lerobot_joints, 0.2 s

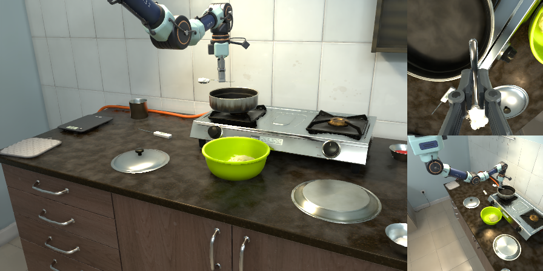R joints 0 49 55 0 -104 -124, 596 -6 270, 0 -1 -100, -84 -55 0, 6. Torso joints 466. Base. Camera -619 -655 552, 80 49 -35, 51 -86 -4
{"j1.pos": 0.4, "j2.pos": 49.4, "j3.pos": 54.8, "j4.pos": -0.3, "j5.pos": -104.0, "j6.pos": -123.8, "grip.pos": 6, "t1.pos": 465.9, "forward.pos": 0.0, "left.pos": 0.0, "turn_left.pos": 0.0}

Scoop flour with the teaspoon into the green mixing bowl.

{"j1.pos": 0.4, "j2.pos": 49.4, "j3.pos": 54.7, "j4.pos": -0.2, "j5.pos": -104.0, "j6.pos": -123.8, "grip.pos": 0, "t1.pos": 465.9, "forward.pos": -0.1, "left.pos": -51.9, "turn_left.pos": 1.3}
